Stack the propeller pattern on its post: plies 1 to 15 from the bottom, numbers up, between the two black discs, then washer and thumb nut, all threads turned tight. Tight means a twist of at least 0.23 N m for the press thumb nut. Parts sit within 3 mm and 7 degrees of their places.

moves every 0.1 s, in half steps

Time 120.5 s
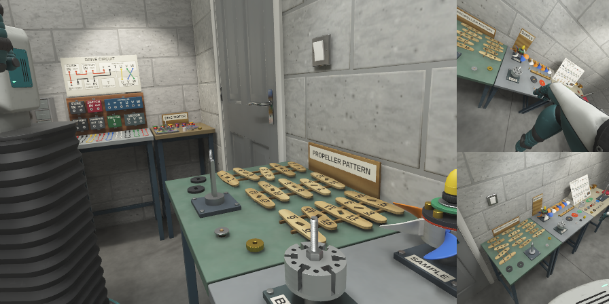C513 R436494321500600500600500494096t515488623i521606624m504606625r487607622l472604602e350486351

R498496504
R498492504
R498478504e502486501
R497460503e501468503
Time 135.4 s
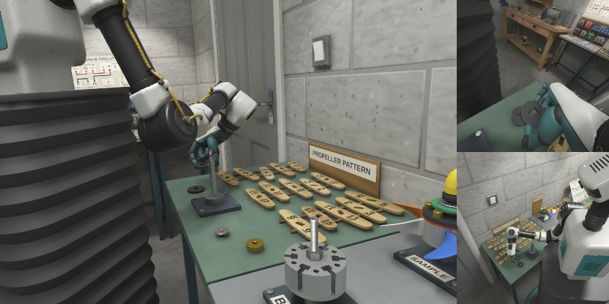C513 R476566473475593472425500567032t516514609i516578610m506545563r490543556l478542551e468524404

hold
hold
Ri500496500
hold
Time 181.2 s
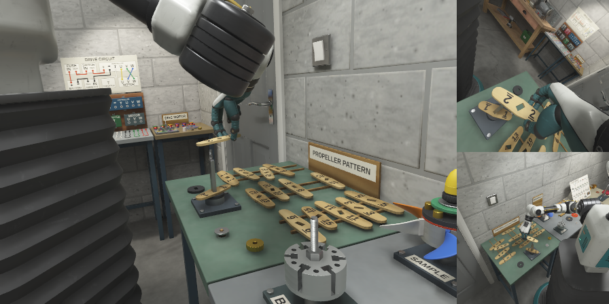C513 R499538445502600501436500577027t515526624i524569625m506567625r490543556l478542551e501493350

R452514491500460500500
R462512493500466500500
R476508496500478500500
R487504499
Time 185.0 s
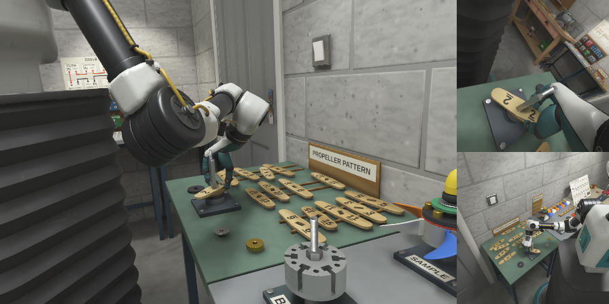C513 R491570443500600501420500560029t514524624i524569625m506568625r490543556l478542551e476518361

R500496500t500496500i500505500m500505500
Rt501495500i500506500m500507500r500498504l500500503
Ri500503500m500505500r500499503l500499503
R497498501t501498500m500502500r500498507l501498506
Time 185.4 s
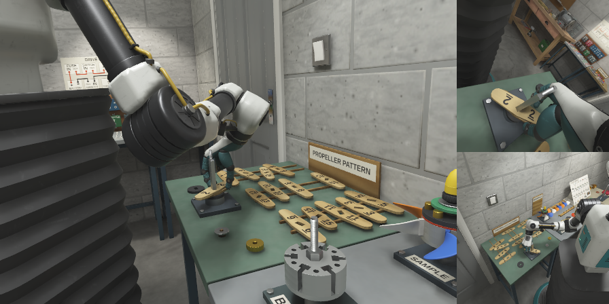C513 R491570443500600501420500560041t515519624i524575625m506575625r490542559l478541553e476518361

R499494502500504500500t500499500i500501500m500501500r500500504l500499503
R499486502500510500500t500499500r500500504l500500503
R503480503498522499500r500500502l500500502
R507476503497532501500r500500502
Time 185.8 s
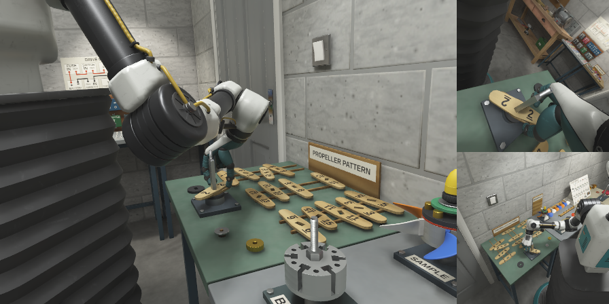C513 R491569444500600501422500563042t515518624i524576625m506575625r490541563l478540557e477517359

R513476501497540501500
R519476497497542501500r500499501l500500501
R520480493496544500500r500499501
R525484493497544503500
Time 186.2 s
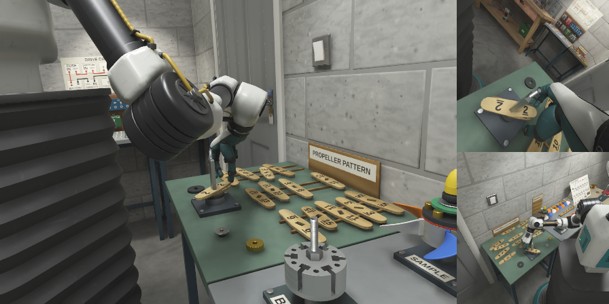C513 R495564443499600498445501583043t515518624i524576625m506576625r490540565l478540559e480513352

R526486489497544503500r500500501l501499501
R530488486497542503500
R533490483497542501500
R536492482497544501500
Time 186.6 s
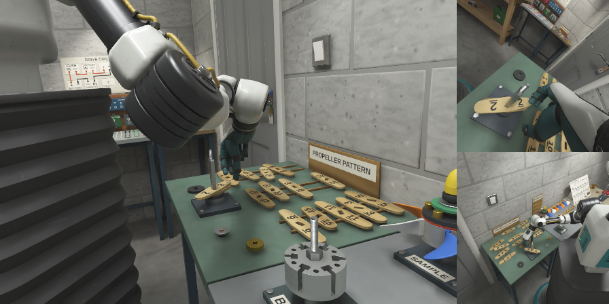C513 R500562441497600497467502595043t515518624i524576625m506576625r490540566l479539560e484507345

R539494479497544501500
R542496478498544504500
R545500475498544504500
R548502473498544504500
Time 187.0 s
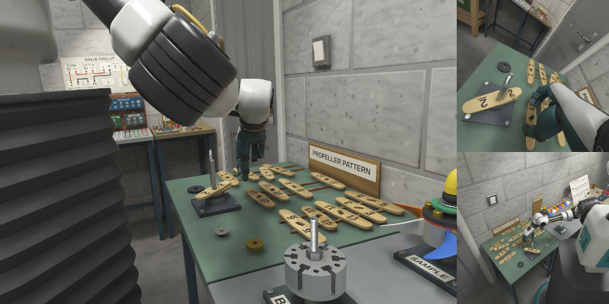C513 R509562436493600497500503600043t515518624i524576625m506576625r490540566l479539560e489499338

R550504469497544503500
R553504466498544504500
R559508462498544504500
R562510461498544504500
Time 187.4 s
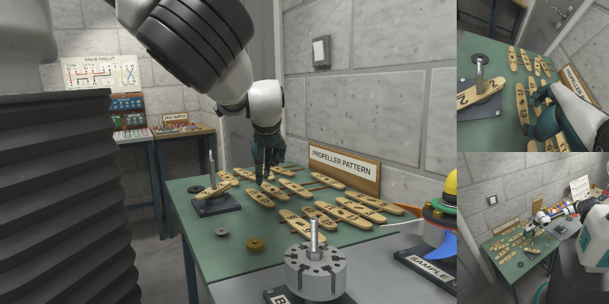C513 R520563429490599499529504596043t515518624i524576625m506576625r490540566l479539560e494489334

R565512458498544504500
R569514455500544504500
R571516454500542504500
R574520453500544504500
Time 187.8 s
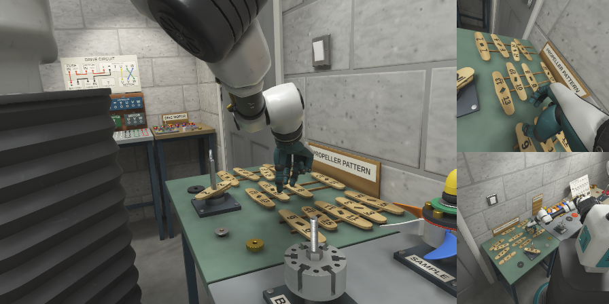C513 R533566420487599502555506583043t515518624i524576625m506576625r490540566l479539560e498482332

R571520454500544504500
R568520457501544503500
R562520461501544503500
R556520465501544503500
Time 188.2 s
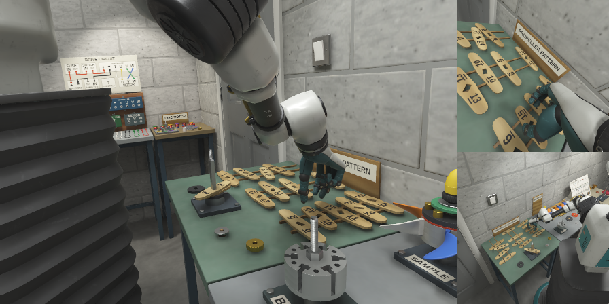C513 R547570412485599507577507564043t515518624i524576625m506576625r490540566l479539560e497483332

R543518475501540503500
R528512484501532503500
R515506491502522501500
hold
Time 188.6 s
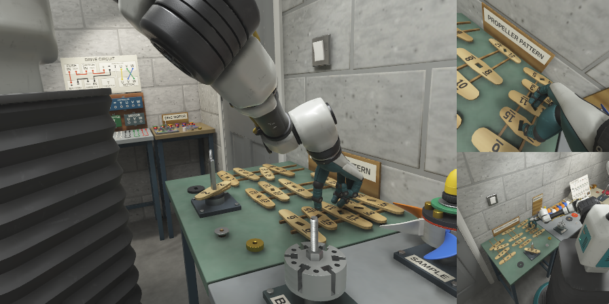C513 R554574408485598511589508545043t515518624i524576625m506576625r490540566l479539560e494488334

R500498500500504500500
hold
hold
R499504502
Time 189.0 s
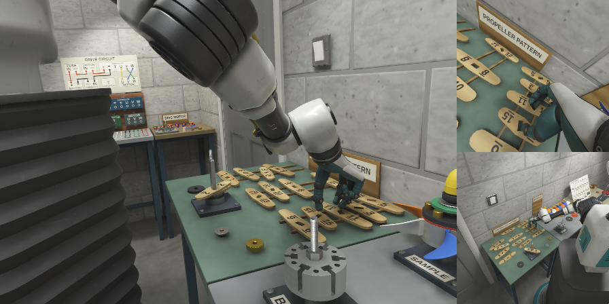C513 R554574408485598512590508544043t515518624i524576625m506576625r490540566l479539560e494488334

R497510503
R497514503
R497512503
R499510502
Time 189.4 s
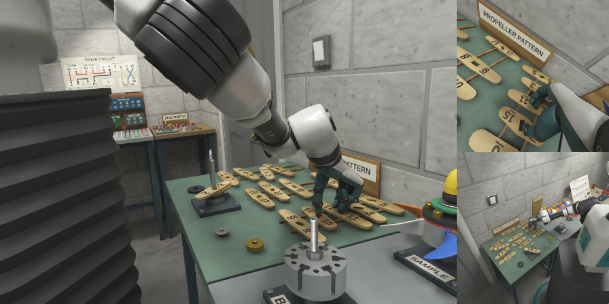C513 R554577408485598512590508544043t515518624i524576625m506576625r490540566l479539560e492492335

R497506501
R491504496
R485502494
R482502492m500501501
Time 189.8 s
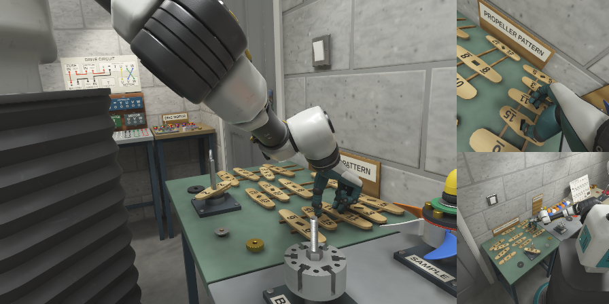C513 R553577408486598512590507544043t515518624i524577625m506576625r490540566l479539560e491493334

R483502493i499498500
R487502495
R492498494
R494490498
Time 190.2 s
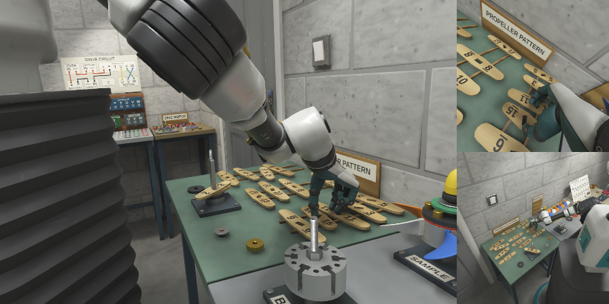C513 R551577407486598512590507544043t515518624i523575625m506577626r490540566l479539560e491491333

R502484501
R522486509501504498500
R548494516504508495500i500501500
R573500522507510494500
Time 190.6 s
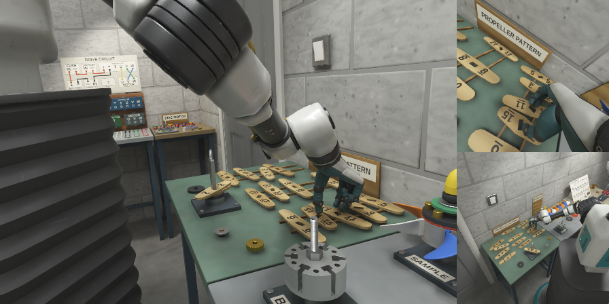C513 R554575407486598513590507543043t515518624i523575625m506576626r490540566l479539560e492492335

R589502526509512493500
R581502525509512495500
R561500519507510494500
R536498513
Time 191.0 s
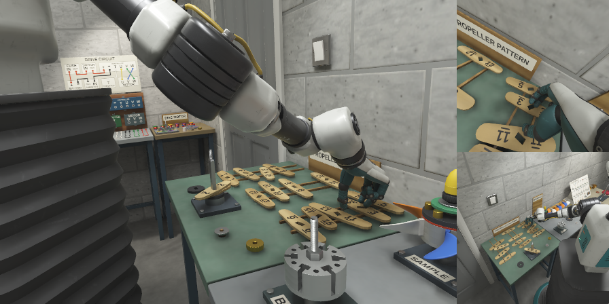C513 R571576412491598520594501535043t515518624i523576625m506576626r490540566l479539560e493500346

R515498506
hold
hold
Rm500501499
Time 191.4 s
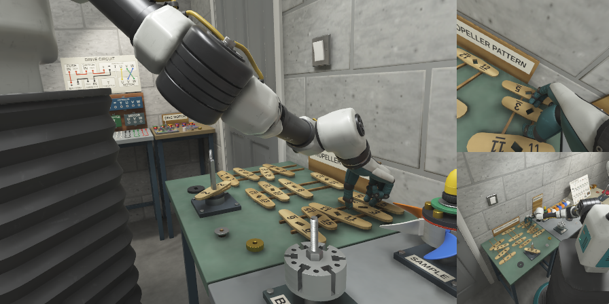C513 R573576413492598520594500535043t515518624i523576625m506576625r490540566l479539560e493501348

hold
hold
R490482502497498503500
R481470505491494507500m500500501
R472474506488490508500
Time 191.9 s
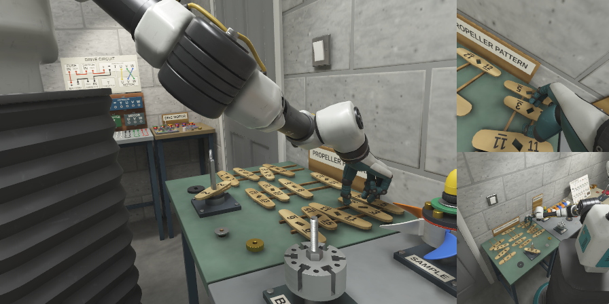C513 R571573413489598517593504537043t515518624i523576625m506577625r490540566l479539560e494499347

R467490506490490509500
R475500503493494506500
hold
hold
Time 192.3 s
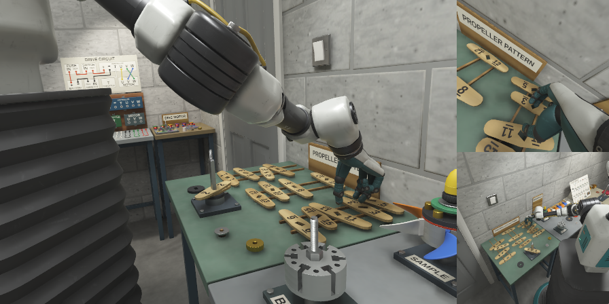C513 R567574414486598512591508540043t515518624i523576625m506576626r490540566l479539560e495497346

R499498502
hold
hold
hold
R497504501
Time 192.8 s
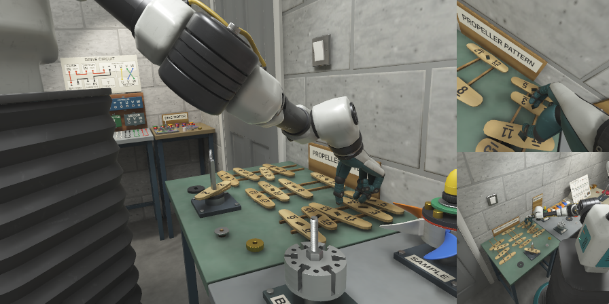C513 R567574414486598512591508540043t515518624i523576625m506576626r490540566l479539560e495498346

R497512501
R497516501
R497512501
R497508501
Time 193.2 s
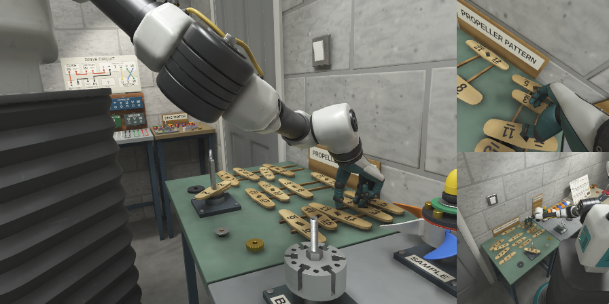C513 R567577414486598512591508540043t515518624i523576625m506576625r490540566l479539560e494500348

R497504501
R493504497
R487502495i501501500
R482502492
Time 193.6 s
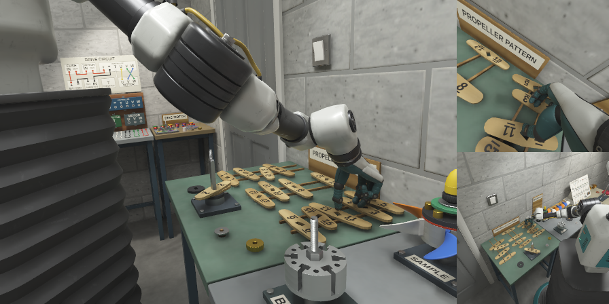C513 R566577413486598513591507540044t515518624i524577625m506577626r490540566l479539560e493500347

R481502494
R484500496i500499500
R492498499i500499501m500499499
R496490498
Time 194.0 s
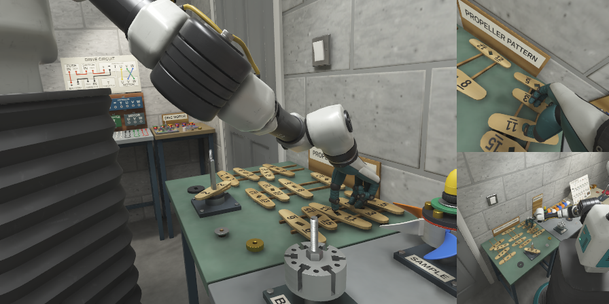C513 R565577413486598513591508540043t515518624i524576625m506577625r490540566l479539560e493499345

R500486500500498500500t500501500
R514488502503498497500t501506500i499498500m500497500r500500499l500500499
R530494502509500495500t500501500i500499499m500499500r500499500l500501500
R539498501510502491500r499500500l500501500
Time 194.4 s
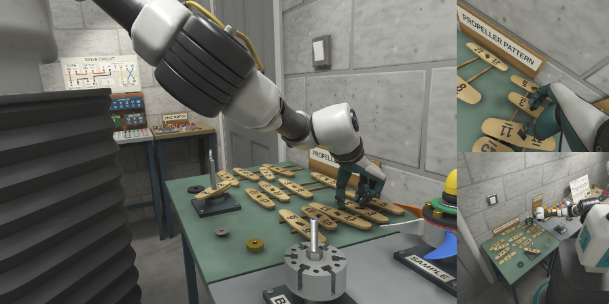C513 R569576413488598516591505540039t515521624i524574625m506575625r490540566l479539559e494498345

R536502502509502493500r500500501l500500501
R523500503507500494500
R510498502
hold
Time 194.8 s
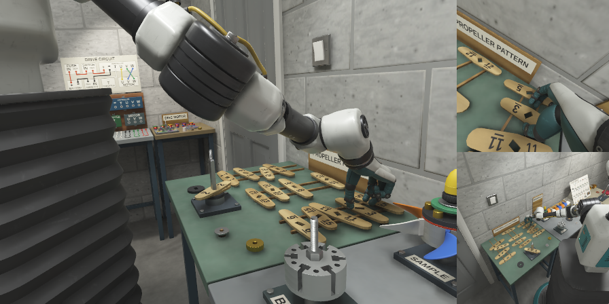C513 R573576413491598520591500541041t515519624i524575625m506575625r490540567l479539560e494500348

Rl500500499
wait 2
R497504501500502500500
R497510503500506500500
R497512503
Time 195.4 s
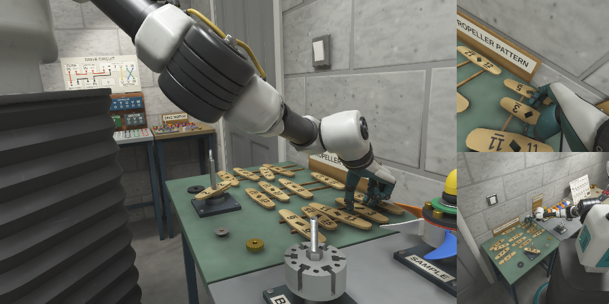C513 R573578413491598520592500539041t515519624i524575625m506575625r490540567l478539559e494501349

R497510501
R497508501
R497506501t500505500i500496500m500496500
R499502502
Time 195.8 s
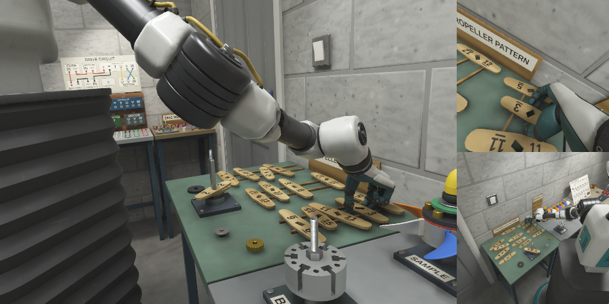C513 R573580413492598520592500538039t515520624i524574625m506574625r490540567l478539559e493503351

R498502499m500496500
Rt500499500i499501501m500501501
Rt500507499i499499500m500498500r500500499
R497500501t501513497i499495499m500496499r500500497l501500497
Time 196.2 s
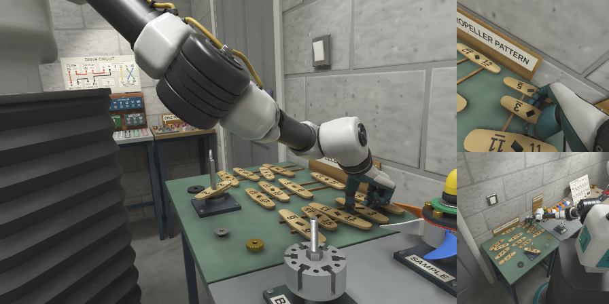C513 R573580413492598520592500538036t515522624i523572626m506572625r490540566l478539559e493503351

Rt501518496i499492498m500493498
Rr500500497
Ri499492498m500492498r500500497l501501498
R495494502500496500500r500500497l501501498
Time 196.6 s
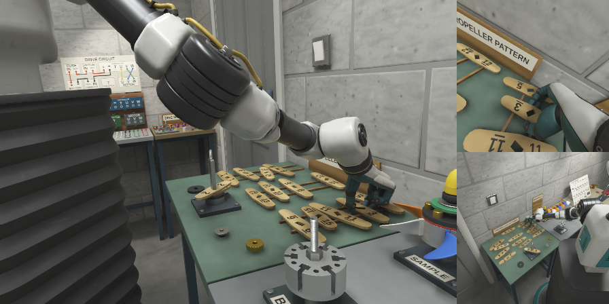C513 R573580413492598520592500538033t515524624i523571625m506571624r490540563l479539556e493503351

R489488506500490500500r500500497l500500498
R481478514500478500500t501517496i500493499r500500497l500500498
R472468521500468500500
R463464526500460500500m499492498r500501497l500501498
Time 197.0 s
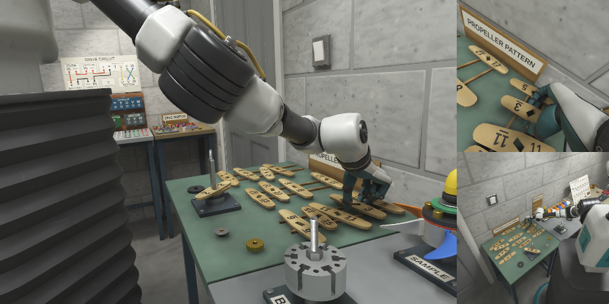C513 R570577415490598519587500550032t515524624i524571625m507571625r490540559l479540553e494500348

R455462529500458500500
R450462531500458500500
R446462531500458500500t502516496r499501499l500501499
R441462532500458500500
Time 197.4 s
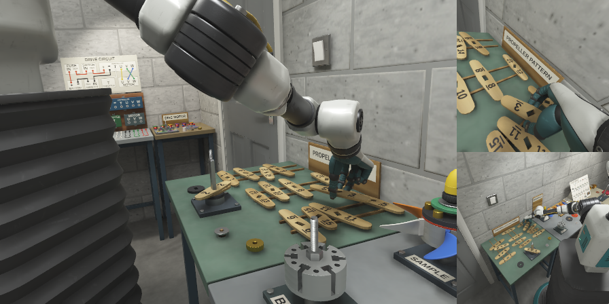C513 R563572420486598516572499569032t515524624i524571625m506572625r491541557l479541552e498493344

R439462531500458500500
R438462530499458502500r500501499
R440460529499458502500
R438460528500456500500
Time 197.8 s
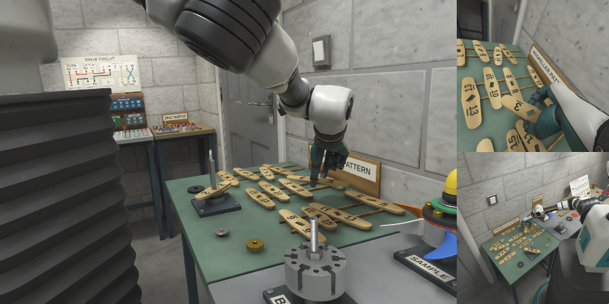C513 R550564426481598510547500588032t515524624i524571625m506571625r490542556l478542551e502485342

R437460526500456500500
R435462525500458500500
R436462523502458501500
R436464523502458501500
